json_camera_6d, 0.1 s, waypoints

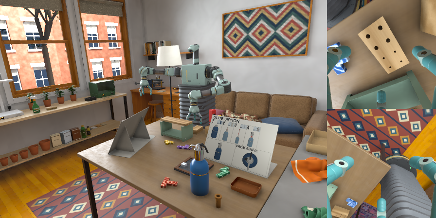R -192 -156 2215, 6 97 23, 62 -22 76, 100, tips 0 -58 147, 51 29 146, -51 29 146. L 275 113 1879, 7 97 25, 76 11 -63, 110, tips 0 64 147, 55 -31 147, -54 -31 147. Base. Camera 705, -7 -96 -26
{"right": {"position": [-0.192, -0.156, 2.215], "rotation": [-0.786, -0.102, 0.610, 0.616, -0.219, 0.757], "gripper": 0.100, "thumb": [0.000, -0.058, 0.147], "index": [0.051, 0.029, 0.146], "middle": [-0.051, 0.029, 0.146]}, "left": {"position": [0.275, 0.113, 1.879], "rotation": [0.641, -0.235, 0.731, 0.765, 0.111, -0.635], "gripper": 0.110, "thumb": [0.000, 0.064, 0.147], "index": [0.055, -0.031, 0.147], "middle": [-0.054, -0.031, 0.147]}, "base": [0.000, 0.000, 0.000]}

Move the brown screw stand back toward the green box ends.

{"right": {"position": [-0.193, -0.156, 2.215], "rotation": [-0.786, -0.102, 0.610, 0.616, -0.218, 0.757], "gripper": 0.101, "thumb": [0.000, -0.059, 0.146], "index": [0.050, 0.029, 0.146], "middle": [-0.051, 0.030, 0.147]}, "left": {"position": [0.279, 0.121, 1.883], "rotation": [0.614, -0.237, 0.753, 0.786, 0.102, -0.610], "gripper": 0.112, "thumb": [0.000, 0.064, 0.147], "index": [0.056, -0.032, 0.147], "middle": [-0.055, -0.032, 0.147]}, "base": [0.000, 0.000, 0.000]}
